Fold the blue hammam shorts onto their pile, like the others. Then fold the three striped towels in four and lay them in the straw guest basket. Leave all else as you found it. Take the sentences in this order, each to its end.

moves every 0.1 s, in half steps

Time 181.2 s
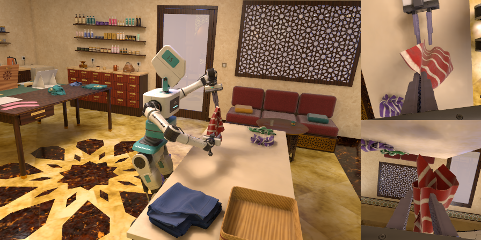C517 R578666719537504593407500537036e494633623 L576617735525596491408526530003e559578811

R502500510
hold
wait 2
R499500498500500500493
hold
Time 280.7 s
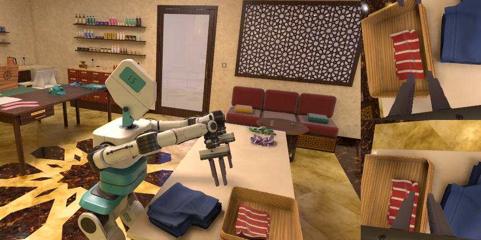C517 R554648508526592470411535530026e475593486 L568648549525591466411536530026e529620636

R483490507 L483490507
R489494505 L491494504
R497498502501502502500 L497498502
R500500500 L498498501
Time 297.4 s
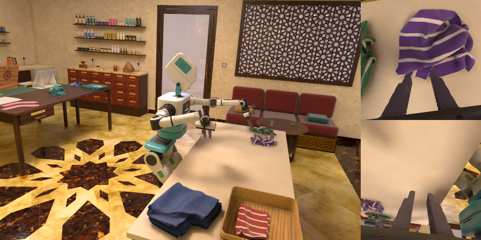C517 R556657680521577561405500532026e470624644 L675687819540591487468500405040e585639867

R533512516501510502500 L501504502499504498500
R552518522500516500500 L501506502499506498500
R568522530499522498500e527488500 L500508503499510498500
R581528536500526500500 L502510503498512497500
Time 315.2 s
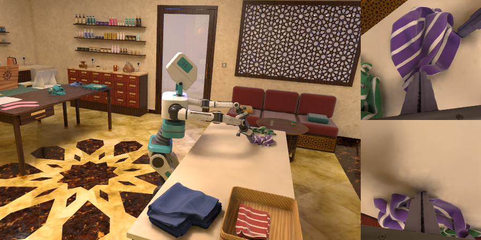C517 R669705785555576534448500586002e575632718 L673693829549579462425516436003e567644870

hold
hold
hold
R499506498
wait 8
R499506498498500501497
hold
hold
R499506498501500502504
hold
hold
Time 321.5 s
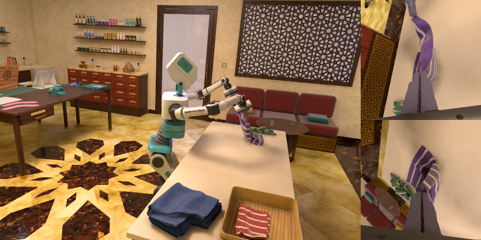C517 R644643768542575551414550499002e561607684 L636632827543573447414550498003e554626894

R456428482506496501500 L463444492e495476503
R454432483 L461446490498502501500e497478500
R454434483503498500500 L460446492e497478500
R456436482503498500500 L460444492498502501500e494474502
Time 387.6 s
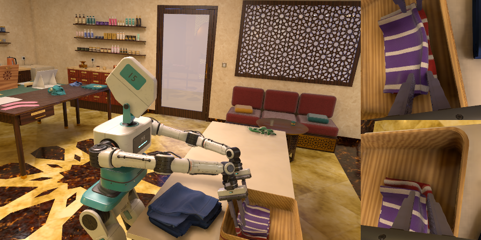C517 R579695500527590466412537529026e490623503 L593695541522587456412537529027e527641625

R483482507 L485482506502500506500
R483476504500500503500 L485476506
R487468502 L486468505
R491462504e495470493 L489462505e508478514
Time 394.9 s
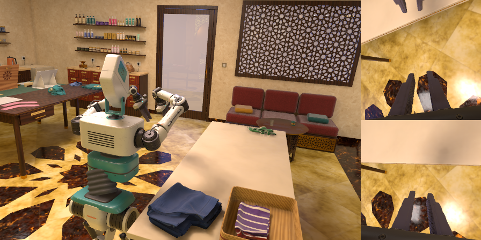C517 R488647714534591523466534412026e506590636 L448647729544588518466534412027e354621698

B521500501
B525500501
B528500501
B532500501
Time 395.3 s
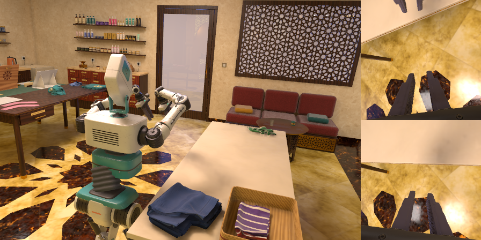C517 R491647722534591523466534412026e509590646 L451647738544588518467534412027e357621708

B536500502
B540500502
B544500502
B548500502
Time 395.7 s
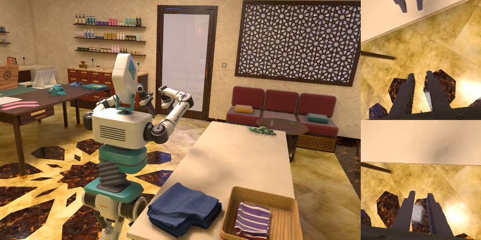C517 R496647738534591523467534412026e515590662 L456647753544588518467534412027e363621723

B551500503
B553500503
B556500503
B559500503
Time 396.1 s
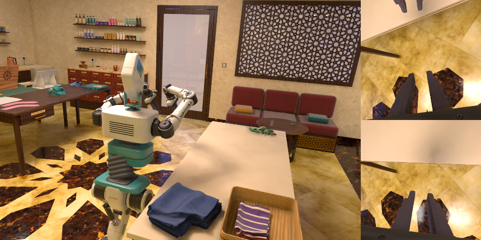C517 R502647760533591523467534412026e522590685 L462647775543588518468534412027e370621745

B562501503
B565501503
B567500503
B568500503
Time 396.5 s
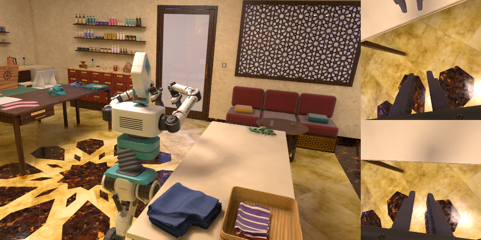C517 R511647791533591523468534411026e531590713 L471647805543588519469534411027e378621771

B570500503
B572500503
B573500503
B573500504
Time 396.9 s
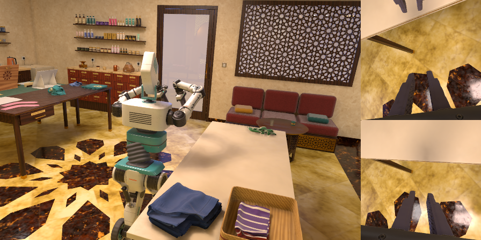C517 R520647821533591524469534411026e541590743 L480647835543588519470534411027e387621800

B574500504
B575500504
B576501503
B575501503
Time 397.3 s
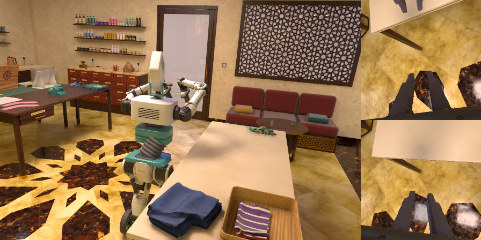C517 R528647849533591524470534411026e551590776 L488647863543588519471534411027e396621831

B575500504
B574500504
B574500503
B573500503
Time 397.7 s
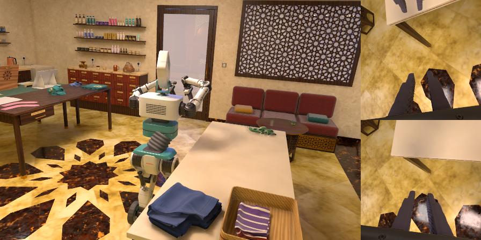C517 R538647885532591524471534411026e560590808 L497647898543588520472534410027e405621861

B571500504
B569500504
B568500503
B567500503
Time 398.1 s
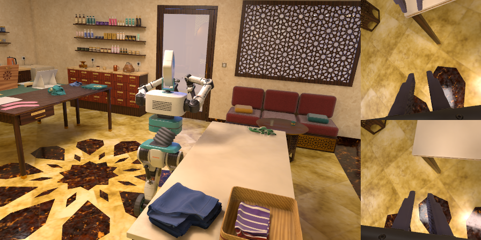C517 R544647911532591525472534410026e569590838 L504647924542588520472534410027e413621890

B564501503
B561501503
B559500503
B557500502
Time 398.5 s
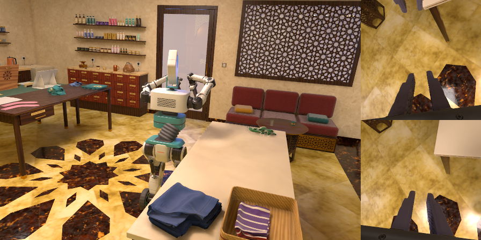C517 R552647942532591525473534410026e576590865 L511647954542588521473534410027e420621915

B553500502
B550500502
B547500503
B543500502
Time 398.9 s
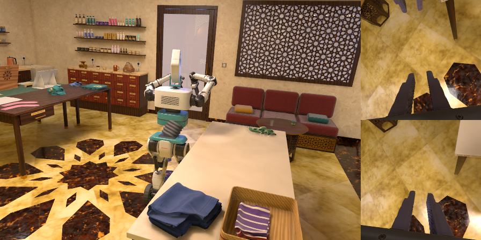C517 R557647964532591525474534410026e581590887 L516647976542588521474534410027e425621937

B539500502
B536500502
B532500502
B528500501
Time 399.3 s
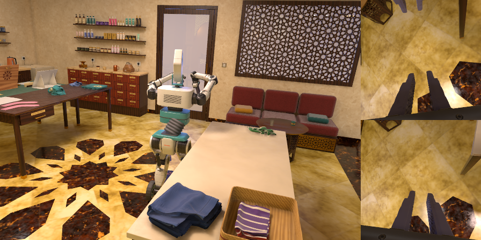C517 R561647980532591525474534410026e586590903 L520647992542588521474534409027e429621952

B524500501
B520500501
B515500501
B511500500
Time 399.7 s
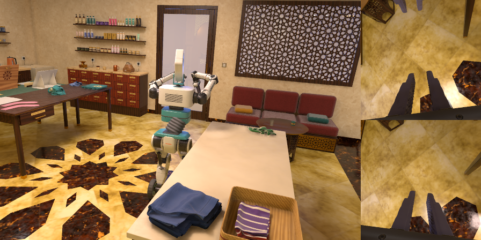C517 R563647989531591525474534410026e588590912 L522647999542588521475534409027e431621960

B507500500
hold
B501500497
B501500491
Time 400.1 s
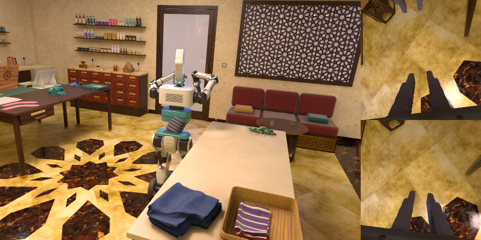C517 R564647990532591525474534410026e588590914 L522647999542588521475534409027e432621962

B501500483
B502500476
R502500499 L502500499 B502500470
B503500464
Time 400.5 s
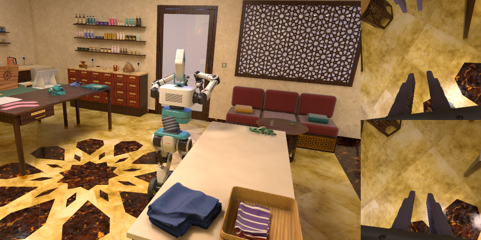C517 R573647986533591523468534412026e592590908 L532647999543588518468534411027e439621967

R502500499 L503500500 B503500458
B504500452
R502500499 L502500499 B504500447
B505500441
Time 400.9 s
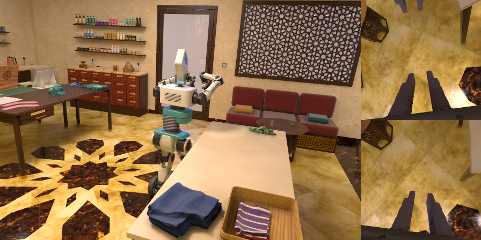C517 R591647975536591518456534417026e599590895 L553647995545588512456534417027e456621975

B505500437
R502500499 B505499432
B505499429
B506500425
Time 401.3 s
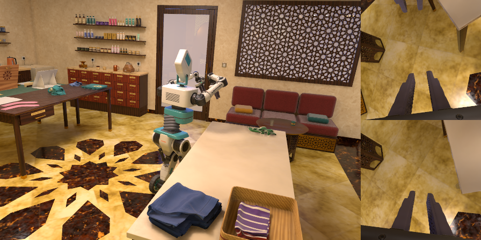C517 R611647958539591512442534426026e606590875 L578647984547588504442534426027e482621982

L502500499 B506500422
B506499420
R502500499 B506499418
B507500417
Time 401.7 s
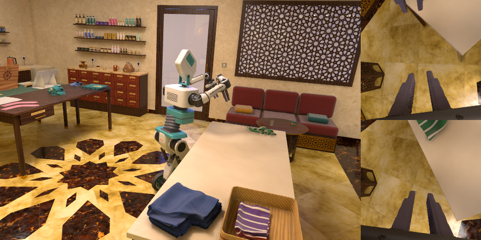C517 R635647925540591501424534445026e608590850 L610647960546588491424534444027e514621984

B507500416
B506500416
B506499417
B506499418
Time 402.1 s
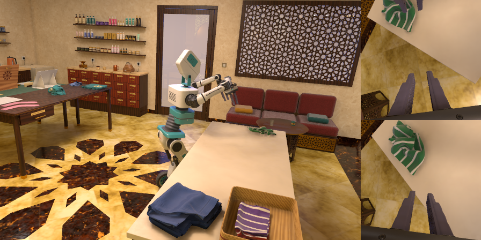C517 R648647895540591492414534463026e604590824 L631647934543588481414534462027e547621978

B506499419
B506500421
B506500424
B506500427
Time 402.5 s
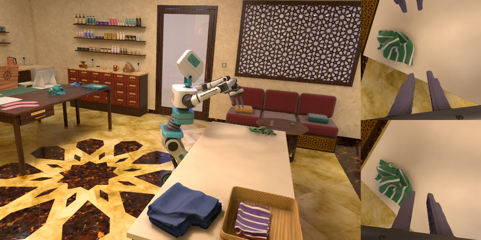C517 R654647855536591482407534488026e594590801 L648647897536588470407534487027e576621964

B506500430
B505500434
B504499439
L500498503 B504499444
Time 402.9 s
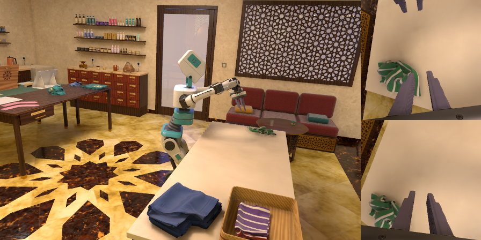C517 R651647825531591475406534507026e581590785 L654647867529588463406534506027e596621948

B504500450
R501500502 B504500455
B503500461
R500500503 B502500467
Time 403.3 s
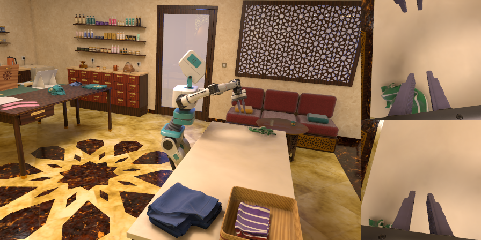C517 R646647807528591471408534519026e571590775 L655647849525588460408534518027e609621934

L498500501 B502500474
L500500503 B502500480
B501500487
R501500502 L501500502 B500500494
